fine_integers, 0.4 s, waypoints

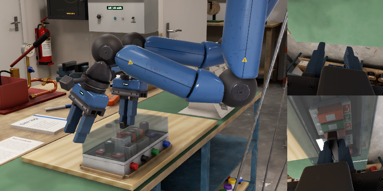R 425 195 132, -1 22 -98, -100 -1 1, 15. L 432 421 163, 34 20 -92, -89 37 -25, 39. Base. Camera -200 1155 498, 49 -83 -25, -86 -51 -1
42491,19528,13207,-21142,21051,2379,1545,43232,42081,16265,-15709,22422,-510,3906,0,0,0

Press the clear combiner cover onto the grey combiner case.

42319,19427,12607,-21039,21026,2469,15,43162,42042,16323,-15710,22422,-509,3906,-37,22,0
